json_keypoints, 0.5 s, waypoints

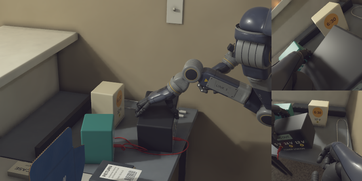R 400 2 157, -34 44 -83, 89 44 -13, 10, tips 17 29 106, 18 65 108, 6 44 74, -10 40 66, -22 39 60. L 425 265 131, 4 2 -100, -84 -54 -4, 96, tips 35 21 116, 24 -122 114, 5 -119 118, -13 -118 114, -28 -110 99. Base. Camera -588 1222 831, 70 -59 -39, -64 -77 0
{"right": {"points": [440.7, -50.5, 256.5, 386.2, -4.5, 158.8, 413.0, 8.9, 154.8], "thumb": [17.3, 29.0, 106.4], "index": [17.6, 64.9, 107.6], "middle": [6.0, 43.6, 74.3], "ring": [-9.7, 40.2, 66.4], "little": [-21.6, 39.4, 60.0]}, "left": {"points": [420.1, 263.0, 251.3, 375.9, 233.9, 129.0, 473.6, 296.1, 133.8], "thumb": [35.0, 20.8, 116.5], "index": [23.5, -121.7, 113.8], "middle": [4.9, -118.5, 118.0], "ring": [-12.7, -117.7, 113.7], "little": [-27.8, -109.7, 98.6]}, "base": [0.0, 0.0, 0.000]}

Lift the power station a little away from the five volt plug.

{"right": {"points": [440.5, -48.8, 256.3, 385.7, -3.1, 158.6, 413.0, 10.5, 154.5], "thumb": [17.1, 28.3, 106.2], "index": [17.5, 65.0, 107.6], "middle": [6.0, 43.6, 74.4], "ring": [-9.7, 40.2, 66.5], "little": [-21.5, 39.4, 60.0]}, "left": {"points": [431.0, 252.8, 236.9, 385.6, 223.9, 115.0, 483.2, 286.4, 119.0], "thumb": [21.5, -15.4, 126.2], "index": [21.1, -97.2, 123.6], "middle": [3.8, -105.5, 121.2], "ring": [-12.3, -115.7, 114.6], "little": [-28.1, -111.3, 98.1]}, "base": [0.1, -0.1, 0.000]}
